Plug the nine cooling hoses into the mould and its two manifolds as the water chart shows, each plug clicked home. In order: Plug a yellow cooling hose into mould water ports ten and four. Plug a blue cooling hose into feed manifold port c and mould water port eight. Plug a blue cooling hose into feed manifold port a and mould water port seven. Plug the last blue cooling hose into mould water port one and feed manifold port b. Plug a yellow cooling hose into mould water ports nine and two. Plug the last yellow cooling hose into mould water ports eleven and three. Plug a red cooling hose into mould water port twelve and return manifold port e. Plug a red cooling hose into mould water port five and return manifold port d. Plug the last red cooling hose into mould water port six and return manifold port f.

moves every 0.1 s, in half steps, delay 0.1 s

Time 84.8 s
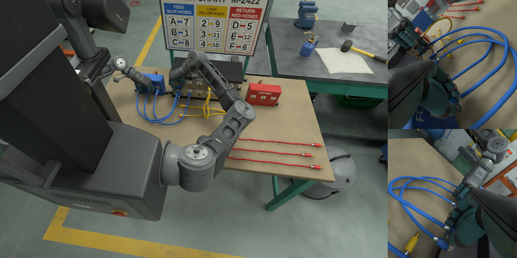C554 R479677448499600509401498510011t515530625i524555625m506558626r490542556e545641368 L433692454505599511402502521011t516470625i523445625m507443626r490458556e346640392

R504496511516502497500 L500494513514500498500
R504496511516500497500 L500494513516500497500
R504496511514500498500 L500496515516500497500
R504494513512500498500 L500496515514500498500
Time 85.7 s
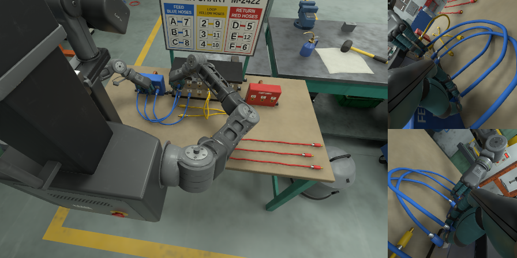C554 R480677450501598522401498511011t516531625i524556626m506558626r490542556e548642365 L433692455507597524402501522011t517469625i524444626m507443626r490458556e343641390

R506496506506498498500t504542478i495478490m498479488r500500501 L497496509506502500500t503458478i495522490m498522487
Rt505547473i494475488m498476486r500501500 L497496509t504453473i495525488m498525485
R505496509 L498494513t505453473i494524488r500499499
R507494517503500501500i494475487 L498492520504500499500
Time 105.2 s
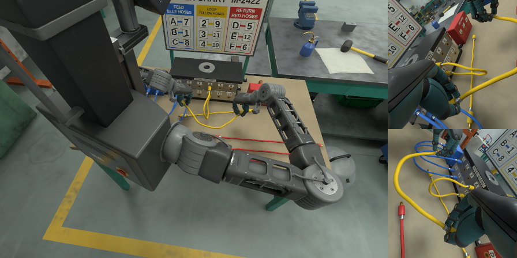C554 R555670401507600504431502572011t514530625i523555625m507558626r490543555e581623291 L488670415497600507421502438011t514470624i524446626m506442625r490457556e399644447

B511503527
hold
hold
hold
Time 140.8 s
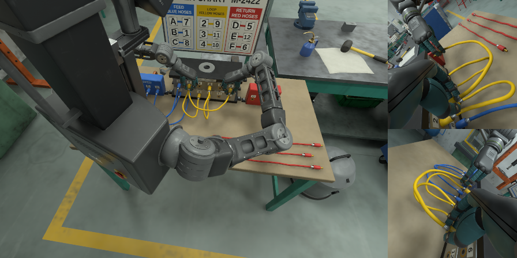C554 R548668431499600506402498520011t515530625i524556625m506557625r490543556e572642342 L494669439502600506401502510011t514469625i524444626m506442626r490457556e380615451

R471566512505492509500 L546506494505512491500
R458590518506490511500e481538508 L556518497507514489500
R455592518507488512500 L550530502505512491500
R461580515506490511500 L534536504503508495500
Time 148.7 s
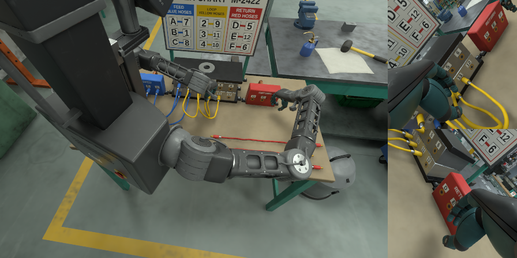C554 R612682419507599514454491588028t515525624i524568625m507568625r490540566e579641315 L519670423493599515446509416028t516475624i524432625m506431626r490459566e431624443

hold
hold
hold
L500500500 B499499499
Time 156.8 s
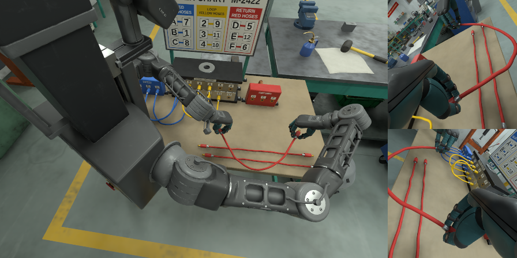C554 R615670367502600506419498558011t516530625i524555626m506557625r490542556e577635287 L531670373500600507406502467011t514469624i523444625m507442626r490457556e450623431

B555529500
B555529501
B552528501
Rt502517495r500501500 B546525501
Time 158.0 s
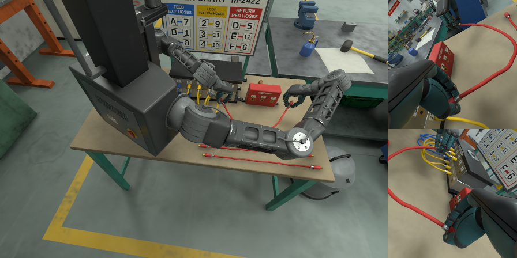C554 R621670410502600506418498558011t516530625i524555626m506557625r490543556e583634332 L537670415500600507406502467011t514469624i523444625m507442626r490457556e456623476

hold
hold
hold
hold
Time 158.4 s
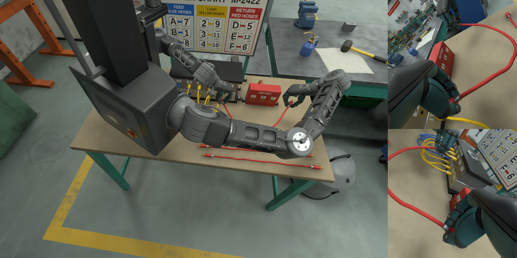C554 R620670410502600506418498558011t516530625i524555626m506557625r490543556e583635332 L537670416500600507406502467011t514469624i523444625m507442626r490457556e456623476

hold
R480500514500484500500 L506500520500516500500
R459502530500468500500 L513502544500534500500
R434512547500458500500 L524512561500546500500
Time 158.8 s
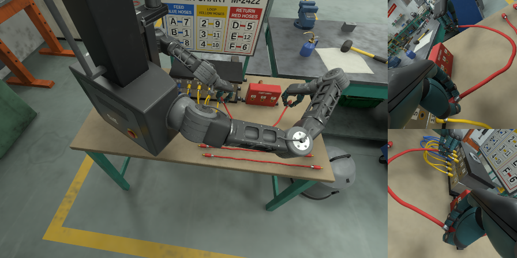C554 R618670412501600506414498551011t516530625i524555626m506557625r490543556e583635334 L538670418500600507403502474011t514469624i523444625m507442626r490457556e454623477

R421524551500454500500 L534524562500548500500
R425534541500460500500 L538534547499542499500
R442534530499470501500 L535536532499532499500
R467522516499484501500 L521524516499516499500e496508501
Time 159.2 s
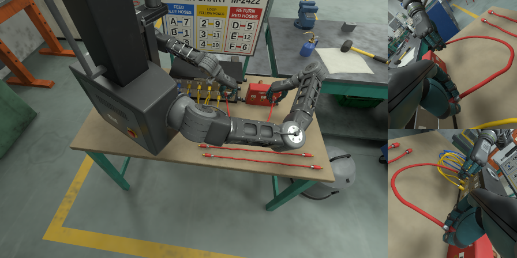C554 R603675421500600506403498524011t516530625i524555626m506557625r490543556e582639342 L545676429502600507400502506011t514469624i523444625m507442626r490457556e446626483

R489508506 Le499496501
L501498501
R500500500
hold
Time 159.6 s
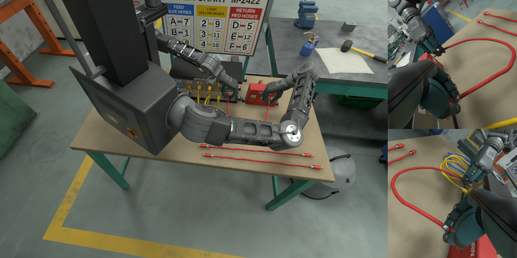C554 R600677423499600506402498520011t516530625i524555626m506557625r490543556e582640344 L546678431503600506401502510011t514469624i523444625m507442626r490457556e446626483

hold
hold
R499504501 L503506500501502499500
R493532507503492500500 L510536501506512500500
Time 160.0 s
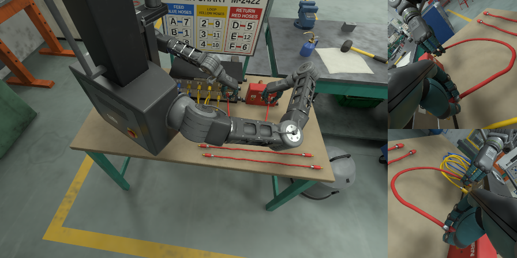C554 R600677423499600506402498520011t516530625i524555626m506557625r490543556e582640344 L546678431503600506401502510011t514469624i523444625m507442626r490457556e446626483

R487562516504486499500 L518566504511520500500
R484570518504486499500 L516574507508518500500
R487558516504488499500 L510562507
R493532513e499504510 L504536510501502499500
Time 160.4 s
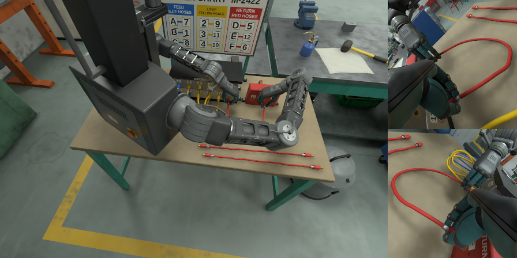C554 R597689426499600508401498511011t516530625i524555626m506557625r490543556e580644347 L549690432504599511402501521011t514469624i523444625m507442626r490457556e447631481

R499510510e500498508 L503514508
R504498510e500496508 L503500511
R501498510 L503498511
R501500510 L500500511
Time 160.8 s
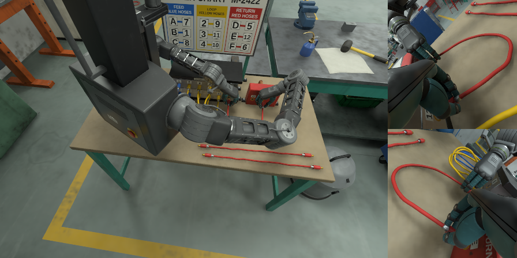C554 R597691428499600509400498509011t516530625i524555626m506557625r490543556e580645349 L550693434504599512402502521011t514469624i523444625m507442626r490457556e447633481

R501500510 L501500510
R503500511 L501500513
R503498514503498500500 L501498516
R503498514507498499500 L501498516506500500500
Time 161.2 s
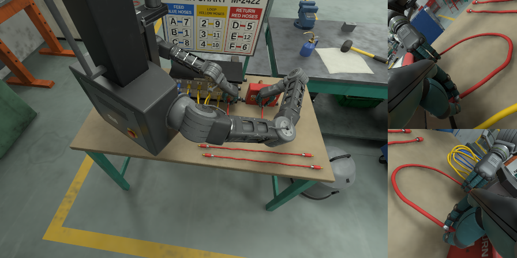C554 R598692430499600509400498509011t517530625i524555626m506557625r490543556e580645351 L550693436504599512402502521011t515469624i523444625m507442626r490457556e446633481

R503496514511500497500 L501498516513500499500
R503496511514500497500i497490496 L503498514516500499500e507486499
R503494511517500497500 L503496514516498499500e507486499
R503496514516500499500 L503496517514498497500e508490497
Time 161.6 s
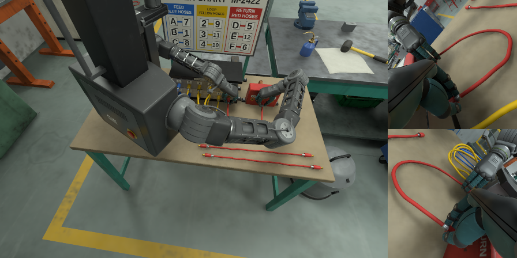C554 R598692431500599516400499508011t518530625i524556626m506557626r490543556e579645350 L550693437505598519402501522011t516468624i523444625m507441626r490457556e447631481

R503494514513500499500 L501498518514498497500t499485495i499508498
R504494513510502499500
Rt499515495i498490496
L503496514503500500500
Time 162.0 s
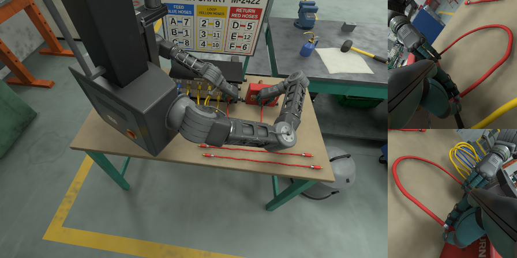C554 R598692432501597523400499508011t518531625i524556626m506557626r490543556e580646347 L550693438506597525402501521011t516468624i524444626m507441626r490457556e448630481

R503494514
hold
Rt498519494i496487495m499489495 Lt498480493i498510496m498511494
R504496510504498499500t500533486i495480491m499483490r500499501 L501498510504500499500t501467485i496517492m498518490r500500501
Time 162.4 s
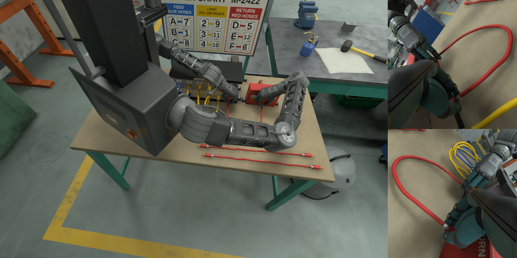C554 R598692432501597523400499509011t518531624i525556626m506557626r490543556e580646347 L550693438506597525402501522011t516468624i524444626m507441626r490457556e448630481

R504496507t503545475i493474486m498477485 L500498508504502499500t503455475i495523488m498524486
R504494510504498499500i495473486m498476485 Lt504455474
R507492516r500501499 L501498513503502500500t504455474i495523488r500499499
R507492521504498499500 L501496524m498524486
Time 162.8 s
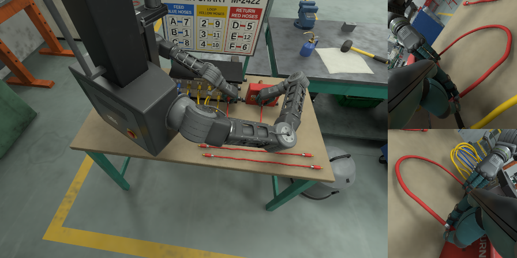C554 R598692432501597524400499507009t518533624i524556626m507557625r490542557e580646347 L550693438507596526403501523009t515467624i523444625m506442625r490457557e448630481

R507492527506496500500t504545474i493474487 L500496534504502501500t507455473
R507492527 L503496534
R507492524504500499500
hold
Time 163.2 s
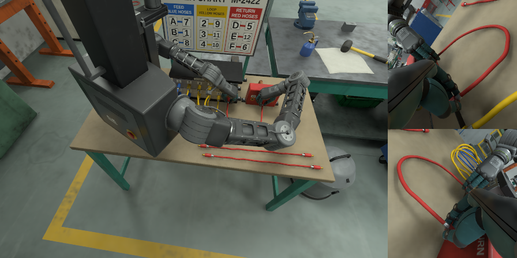C554 R598691432500597525400499504009t519533624i526556626m507558626r490543556e579646349 L550693438507596526403500525009t518466624i525444625m507442626r490457556e447629481

hold
R506492525t503545474m497474486 L501498533504498499500
R506490528507500499500 L501498538507498499500
R507490535510500499500 L503498545510496499500
R509490540511500497500t502545473i491471486m497473484 L503496551511496500500
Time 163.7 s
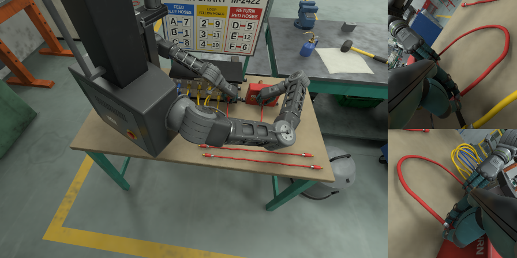C554 R598691432500597525400499504008t520534624i526557627m507558627r490543556e579646349 L550693439508596527403501526009t518466624i525443626m508441626r490457556e447629482

R510488541511502497500 L502496555511496500500
R507488538510502499500 L500496554
R507488538 L500498551
hold
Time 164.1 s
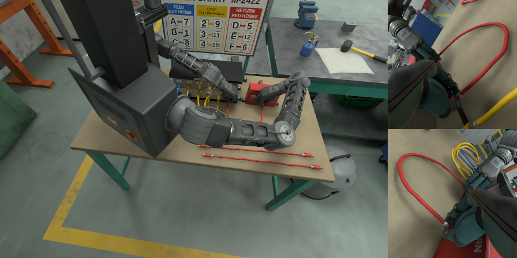C554 R599691433500596528400499504008t520535624i526558627m507559627r490543556e579646350 L550693440509595530403501526008t519464623i526442626m508440626r490457556e447629482

hold
R503494520504502499500 L501498527504498501500
R501498504501500499500t501535482i493477490m497478488 L500500508503500500500t501466483i494521491m497521489
R503498503t500513496i498492498m499492497 L500500506500500500500t500487496i498507498m499507497
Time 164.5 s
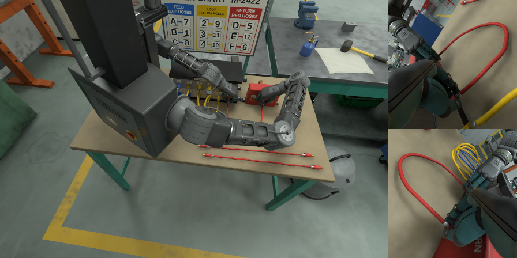C554 R599691433500596529400499503008t520535624i526557627m507559627r490543556e579646349 L550693440509595530404501526008t519464623i526441626m508440626r490457556e447629482

R501498504t501499500i501501500m500501500 Lt500501500i500499500m500499500
Rt501497500i502503500m500503500 L497502506t500502500i498496500m499496500
Rt500496499i500506499m500505499 Lt500504500i500495500m500495500
Rt497489500i499514498m499512498r500498504 Lt497510500i500490499m499491499r500502504
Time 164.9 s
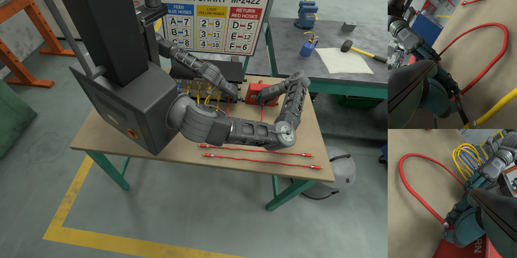C554 R599691433500596529400500502013t520532624i527560627m507561628r490543556e579646348 L550693440509595530404501526013t520467624i527439626m508438627r490457556e447630482

Rt496490500i498514497m499509498r500499505 L500500503t496509501i497491499r500503506
Rt496496501i498507499m499505499r500498506 Lt496505500i497494499m499496499r500503508
Ri498499500m500499500r500497507 Li497500500m499500500r500501506
Ri499495500m500498500r500497508 Lm499502500r500500506
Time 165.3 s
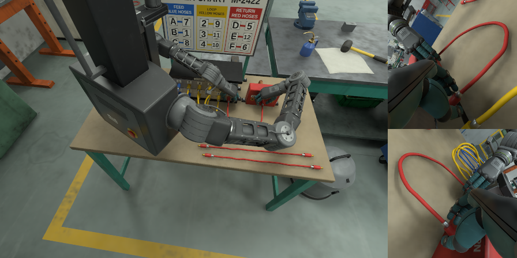C554 R599691434501596529400500503034t517523624i525573625m507571625r490542560e579647347 L550693441509595530404501526031t516475624i525429625m507430625r490460561e447630482

R501496499499502501500t499502500r500499508 L500494497500498500500t499500500r500500505
R507474482499508501500i500498500r500501506 L493472482499492499500i500501500r500500505e507484499
R516452465497518503500r500501504 L486450466497482497500
R532458459496534504500r500501498 L477456463496464496500r500500499
